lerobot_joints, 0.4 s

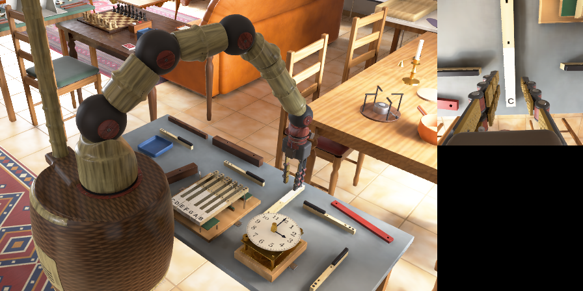R joints 11 47 30 69 1 34 159, 685 -126 82, 1 0 -100, -16 99 0, 38. Torso joints 342. Base. Camera -385 -969 1095, 54 64 -54, 77 -64 2
{"j1.pos": 11.1, "j2.pos": 46.6, "j3.pos": 29.5, "j4.pos": 69.2, "j5.pos": 0.7, "j6.pos": 33.9, "j7.pos": 159.1, "grip.pos": 28, "t1.pos": 342.1, "forward.pos": 0.0, "left.pos": 0.0, "turn_left.pos": 0.0}

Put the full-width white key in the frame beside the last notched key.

{"j1.pos": 11.1, "j2.pos": 50.8, "j3.pos": 29.6, "j4.pos": 66.5, "j5.pos": 0.6, "j6.pos": 32.9, "j7.pos": 159.7, "grip.pos": 28, "t1.pos": 342.1, "forward.pos": 0.1, "left.pos": 0.0, "turn_left.pos": 0.0}
